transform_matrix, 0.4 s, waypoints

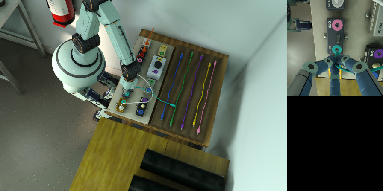R 258 -150 889, -8 5 -100, 86 -50 -10, 0, tips 0 -7 149, 7 5 149, -8 4 149. Base. Camera 456 -778 2196, -7 43 -90, 95 31 8
matrix: 0.502 0.861 -0.082 0.258 0.865 -0.499 0.055 -0.150 0.006 -0.098 -0.995 0.889; gripper: 0.000; thumb: 0.000 -0.007 0.149; index: 0.007 0.005 0.149; middle: -0.008 0.004 0.149
base: 0.000 0.000 0.000

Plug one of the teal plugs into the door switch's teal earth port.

matrix: 0.507 0.850 -0.143 0.259 0.862 -0.495 0.110 -0.149 0.023 -0.179 -0.984 0.889; gripper: 0.003; thumb: 0.000 0.008 0.141; index: -0.010 -0.005 0.138; middle: 0.008 -0.005 0.139
